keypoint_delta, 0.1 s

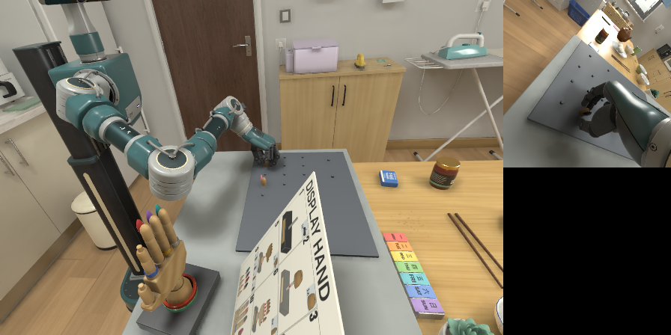R 6 486 761, 0 100 -1, 98 -1 -20, 26, tips 15 26 124, 24 67 125, 7 67 126, -10 40 66, -22 40 59. Base. Camera 513, -5 55 83, 100 9 0

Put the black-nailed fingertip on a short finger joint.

R500500499504500500495500502t500502500i500498500m500496500r500500499l500500500 B500500500
